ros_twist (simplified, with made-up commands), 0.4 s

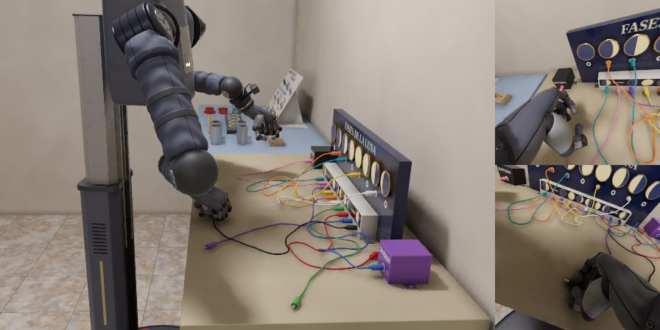R 197 -18 -1, -4 34 -94, 100 9 -1, 2, tips 17 33 107, 19 57 109, 6 43 74, -10 40 66, -21 39 59. L 336 328 138, 22 -26 -94, -76 -65 0, 10, tips 17 -29 106, 18 -65 108, 6 -44 74, -10 -40 66, -22 -39 59. Base. Camera 375 -1306 558, -6 95 -30, 100 8 2

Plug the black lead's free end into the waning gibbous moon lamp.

right_twist: {linear: {x: 0.013, y: 0.000, z: 0.044}, angular: {x: -0.01, y: 0.01, z: -0.05}}
right_gripper: {position: 0.000}
right_thumb: {thumb_x: 0.008, thumb_y: 0.059, thumb_z: -0.040}
right_index: {index_x: 0.011, index_y: -0.053, index_z: -0.043}
right_middle: {middle_x: 0.000, middle_y: 0.000, middle_z: -0.008}
right_ring: {ring_x: 0.000, ring_y: 0.000, ring_z: -0.006}
right_little: {little_x: -0.001, little_y: 0.000, little_z: -0.008}
left_twist: {linear: {x: 0.000, y: 0.000, z: 0.000}, angular: {x: 0.00, y: 0.00, z: 0.00}}
left_gripper: {position: 0.010}
left_thumb: {thumb_x: 0.000, thumb_y: 0.000, thumb_z: 0.000}
left_index: {index_x: 0.000, index_y: 0.000, index_z: 0.000}
left_middle: {middle_x: 0.000, middle_y: 0.000, middle_z: 0.000}
left_ring: {ring_x: 0.000, ring_y: 0.000, ring_z: 0.000}
left_little: {little_x: 0.000, little_y: 0.000, little_z: 0.000}
cmd_vel: {linear: {x: 0.000, y: 0.000}, angular: {z: 0.000}}
